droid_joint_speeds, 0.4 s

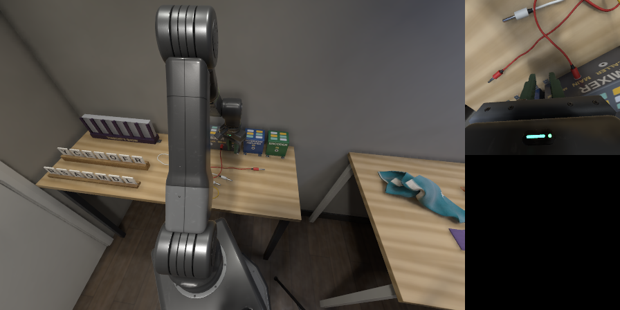R joints 30 45 92 0 43 31, 445 -298 80, 0 0 -100, 88 48 0, 25. Torso joints 462. Camera -98 -36 721, 60 -29 -75, -43 -90 0

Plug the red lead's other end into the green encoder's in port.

[0.33, -0.04, 0.09, 0.02, -0.05, 0.98, 0.76, 0.000]
